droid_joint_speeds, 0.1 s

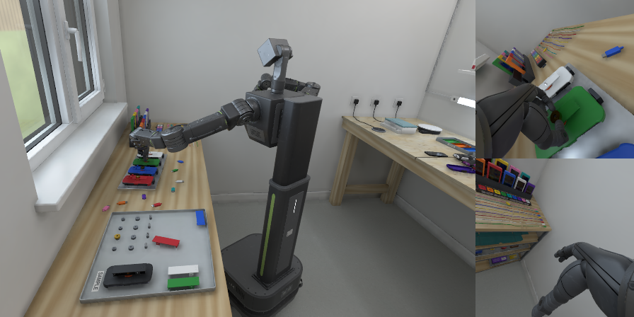R joints 102 72 -91 126 69 -75 56, 481 -266 1083, 0 -1 -100, 100 0 0, 81, tips 13 -11 103, 20 90 104, 5 89 105, -8 34 55, -18 33 50. L joints 31 67 -41 72 101 -49 -49, 518 464 844, 1 0 -100, -84 55 0, 12, tips 16 -22 90, 15 -55 92, 6 -38 60, -8 -34 55, -18 -33 49. Torso joints 737. Base. Camera -818 1040 1525, 66 -62 -42, -66 -75 8

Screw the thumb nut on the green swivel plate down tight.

[0.00, 0.00, 0.00, 0.00, 0.00, 0.00, 0.00, 0.01, 0.000, 0.000, 0.000, 0.000, 0.000, 0.000, 0.000, 0.000, 0.000, 0.000, 0.000, 0.000, 0.000, 0.000, 0.000, 0.00, 0.00, 0.00, 0.00, 0.00, 0.00, 0.00, 1.00, -0.008, -0.013, -0.008, 0.004, 0.016, -0.008, 0.000, 0.000, 0.000, 0.000, 0.000, 0.000, 0.000, 0.000, 0.000, 0.000, 0.000, 0.000, 0.00]
